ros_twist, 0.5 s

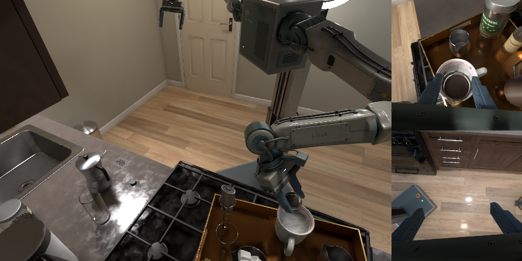R 443 -387 462, 31 30 -90, 79 -61 7, 110. L 343 639 229, -35 49 -80, 90 41 -13, 48. Camera 670 885 761, -20 -75 -63, -96 29 -5

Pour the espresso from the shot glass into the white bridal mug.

right_twist: {linear: {x: 0.000, y: 0.000, z: 0.000}, angular: {x: 0.00, y: 0.00, z: 0.00}}
right_gripper: {position: 0.110}
left_twist: {linear: {x: 0.000, y: 0.004, z: -0.009}, angular: {x: -0.58, y: 0.10, z: 0.24}}
left_gripper: {position: 0.038}
